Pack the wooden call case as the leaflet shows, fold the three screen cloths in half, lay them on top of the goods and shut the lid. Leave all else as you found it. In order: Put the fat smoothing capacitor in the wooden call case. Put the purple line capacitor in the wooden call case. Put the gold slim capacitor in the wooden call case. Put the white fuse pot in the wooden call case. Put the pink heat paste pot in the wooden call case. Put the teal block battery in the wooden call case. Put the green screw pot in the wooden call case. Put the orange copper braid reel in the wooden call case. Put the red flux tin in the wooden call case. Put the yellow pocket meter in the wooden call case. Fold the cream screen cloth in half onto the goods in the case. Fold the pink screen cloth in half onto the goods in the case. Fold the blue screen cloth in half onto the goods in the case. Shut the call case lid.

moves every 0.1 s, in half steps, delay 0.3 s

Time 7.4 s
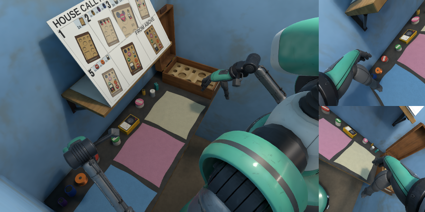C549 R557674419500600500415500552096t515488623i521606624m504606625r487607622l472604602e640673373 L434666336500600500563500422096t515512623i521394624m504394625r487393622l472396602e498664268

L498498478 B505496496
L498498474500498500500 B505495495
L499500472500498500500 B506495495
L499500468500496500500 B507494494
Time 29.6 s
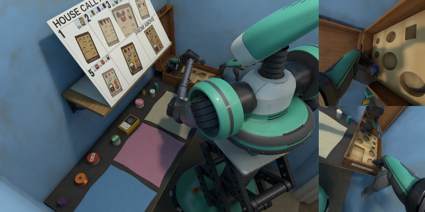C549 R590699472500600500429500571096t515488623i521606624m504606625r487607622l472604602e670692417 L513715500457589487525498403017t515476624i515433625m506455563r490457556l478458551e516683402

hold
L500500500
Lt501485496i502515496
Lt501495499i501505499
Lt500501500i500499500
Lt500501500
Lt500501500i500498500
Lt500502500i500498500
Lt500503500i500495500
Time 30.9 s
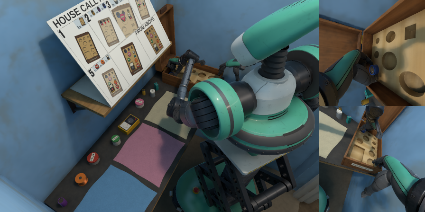C549 R590699472500600500429500571096t515488623i521606624m504606625r487607622l472604602e670692417 L513715500457589487526498403023t515480624i515430625m506455563r490457556l478458551e517683402

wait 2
L500488500
L500472500i501500501
L500450500m500501503r500501502l500501502
L500438494i500501500m500501507r500502504l500501503
L493436469m500502507r500503504l501502506e467492495
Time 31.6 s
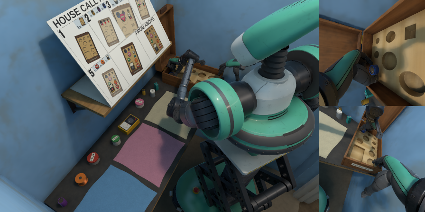C549 R590699472500600500429500571096t515488623i521606624m504606625r487607622l472604602e670692417 L513715500457589487526498403026t515481624i515425625m506455563r490457556l478458551e516683402

L484442440500498500500m500500506r500501505l500500504e445500475
L475462414501496501500m500500504r500500504l500500502e442516451
L471480400m500499503r500499504l500500502e455532433
L463492395499494501500r500500502e467538423
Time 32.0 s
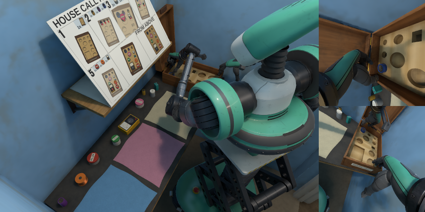C549 R590699472500600500429500571096t515488623i521606624m504606625r487607622l472604602e670692417 L513705499457589487525498403025t515481624i515426626m506456568r490459559l478460553e514682403

L456496396499492501500m500500501r500500502
L445502403500492503500l501500501
L437508409499492501500l501500501
L428514415499490501500
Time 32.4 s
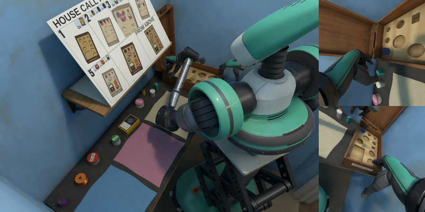C549 R590699472500600500429500571096t515488623i521606624m504606625r487607622l472604602e670692417 L507698479457589487528500404025t515481624i515426625m506456573r490459565l478460558e504687390

L423516421499490501500r500501501l500501501
L422518422499490501500
L420516424499488501500
L422516422497488503500
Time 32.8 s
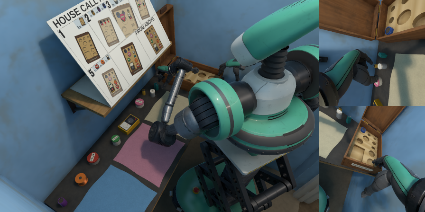C549 R590699472500600500429500571096t515488623i521606624m504606625r487607622l472604602e670692417 L495699460457589486533501406025t515481624i515426625m506457574r490459566l479460559e496690372

L423516421497488503500
L427514419499490501500e475466405
L429510418499490501500
L433506413499490501500
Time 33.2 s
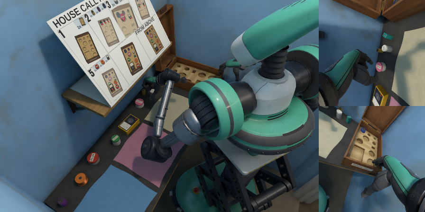C549 R590699472500600500429500571096t515488623i521606624m504606625r487607622l472604602e670692417 L479702443457589482540500409025t515481624i515426625m506457574r490460567l478461559e489688353

L435504410499488501500
L439502409499488501500
L441500407499488501500
L442500406497490503500
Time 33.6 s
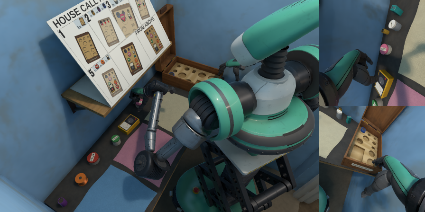C549 R590699472500600500429500571096t515488623i521606624m504606625r487607622l472604602e670692417 L464705426458588478547500412025t515481624i515426625m506457574r490460567l478461559e486681332

L443500404497490503500
L441500404497488503500
L441500404499488501500
L442500406499488501500
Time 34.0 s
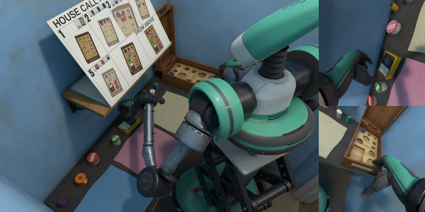C549 R590699472500600500429500571096t515488623i521606624m504606625r487607622l472604602e670692417 L452705407460588475553500415025t515481624i515426625m506457574r490460567l478461559e492675314

L442500406497490503500
L442498406497490503500e541482466
L442500406499490501500
L441502407499492501500
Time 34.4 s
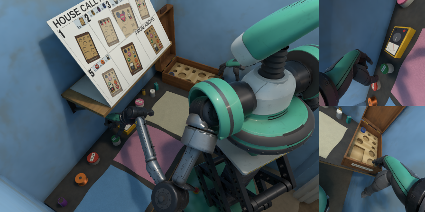C549 R590699472500600500429500571096t515488623i521606624m504606625r487607622l472604602e670692417 L440705386461587471560500420025t515481624i515426625m506457574r490460567l478461559e504673303

L441504407499492501500
L441502407500494500500
L442502408500494500500
L441504407
